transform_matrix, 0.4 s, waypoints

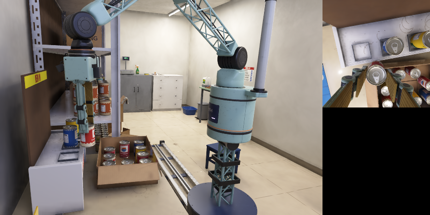R 900 401 1009, -3 -2 -100, -30 -95 3, 51. Base. Camera 869 1215 1244, -29 -93 -21, -96 29 4
matrix: 0.952 -0.304 -0.028 0.900 -0.305 -0.952 -0.019 0.401 -0.020 0.027 -0.999 1.009; gripper: 0.051
base: 0.000 0.000 0.000

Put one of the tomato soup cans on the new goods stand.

matrix: 0.973 -0.230 -0.004 0.960 -0.230 -0.973 -0.002 0.442 -0.003 0.003 -1.000 1.003; gripper: 0.042
